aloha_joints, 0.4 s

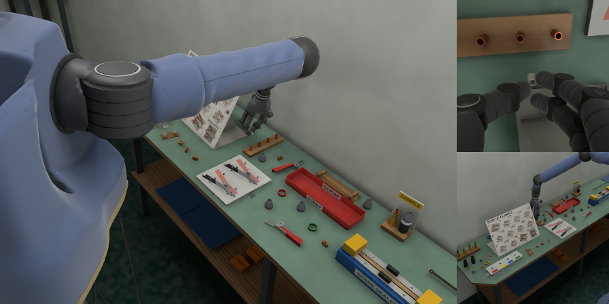R joints 81 39 -113 62 -53 15 -14, 924 -400 80, 6 21 -98, -68 73 11, 1, tips 0 -13 176, 15 12 178, -15 8 177. Torso joints 910. Base. Camera -581 -577 1163, 77 14 -63, 20 -98 2
[1.422, 0.677, -1.973, 1.087, -0.920, 0.268, -0.248, 0.01, 0.000, -0.013, 0.176, 0.015, 0.012, 0.178, -0.015, 0.008, 0.177, 0.910, 0.000, 0.000, 0.000]

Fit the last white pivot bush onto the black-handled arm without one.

[1.425, 0.795, -1.877, 1.233, -1.011, 0.083, 0.265, 0.00, 0.000, -0.011, 0.176, 0.015, 0.008, 0.177, -0.015, 0.009, 0.178, 0.910, 0.000, 0.000, 0.000]
